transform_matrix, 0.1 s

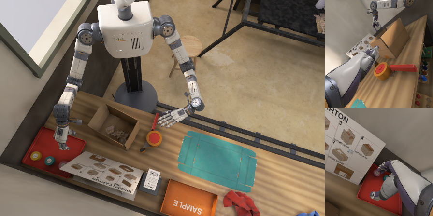R 580 -424 1026, 5 8 -100, 86 -50 0, 72, tips 15 4 124, 24 90 125, 7 91 125, -10 40 66, -22 39 59. L 523 191 937, 10 -41 -91, -21 88 -42, 30, tips 56 -104 74, 27 -144 97, 5 -153 102, -18 -145 97, -40 -123 85. Base. Camera 940 -23 2241, -36 13 -92, 19 98 6
right matrix: 0.502 0.863 0.047 0.580 0.860 -0.505 0.081 -0.424 0.093 0.000 -0.996 1.026; gripper: 0.072; thumb: 0.015 0.004 0.124; index: 0.024 0.090 0.125; middle: 0.007 0.091 0.125; ring: -0.010 0.040 0.066; little: -0.022 0.039 0.059
left matrix: -0.972 -0.211 0.099 0.523 -0.233 0.880 -0.413 0.191 0.000 -0.425 -0.905 0.937; gripper: 0.030; thumb: 0.056 -0.104 0.074; index: 0.027 -0.144 0.097; middle: 0.005 -0.153 0.102; ring: -0.018 -0.145 0.097; little: -0.040 -0.123 0.085
base: 0.000 0.000 0.000

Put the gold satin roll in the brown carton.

right matrix: 0.593 0.805 0.021 0.590 0.801 -0.592 0.094 -0.488 0.088 -0.039 -0.995 1.008; little: -0.021 0.040 0.059
left matrix: -0.972 -0.212 0.098 0.523 -0.233 0.880 -0.413 0.191 0.001 -0.424 -0.905 0.937; index: 0.027 -0.143 0.098; middle: 0.005 -0.154 0.102; little: -0.040 -0.122 0.086
